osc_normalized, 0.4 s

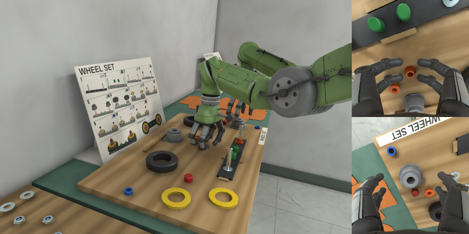R 359 -389 75, 0 1 -100, 32 95 1, 115, tips 19 -65 147, 18 67 147, -18 67 147, -18 -67 147. L 423 -106 34, 0 0 -100, 35 94 0, 26, tips 18 20 131, 18 -22 131, -18 -22 130, -18 22 130. Base. Camera 246 611 387, 36 -87 -33, -92 -39 4

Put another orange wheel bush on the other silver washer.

[-0.002, 0.000, 0.067, 0.003, 0.002, 0.216, -0.42, 0.000, 0.043, -0.001, 0.000, -0.091, 0.000, 0.000, -0.088, 0.000, 0.000, 0.090, 0.000, 0.003, 0.006, -0.076, 0.000, 0.000, 0.000, 0.71, 0.000, 0.015, -0.002, 0.000, 0.009, 0.000, 0.000, 0.009, 0.000, 0.000, -0.009, 0.000, 0.000, 0.000, 0.000]
